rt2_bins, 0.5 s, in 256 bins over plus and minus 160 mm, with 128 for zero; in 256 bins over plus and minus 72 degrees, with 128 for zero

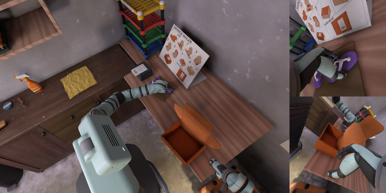R 434 -240 983, -1 -1 -100, 23 97 -1, 50, tips 13 8 104, 18 70 105, 4 70 105. L 578 380 840, 0 0 -100, -71 -71 0, 35, tips 13 -16 104, 18 -64 105, 4 -63 105. Base. Camera 157 -247 1941, 20 51 -84, 84 -53 -12

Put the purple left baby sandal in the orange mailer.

0 128 128 128 128 128 128 97 128 128 128 128 128 128 128 128 128 109 108 177 128 128 98 195 128 127 128 128 128 128 128 128 128 128 128 128
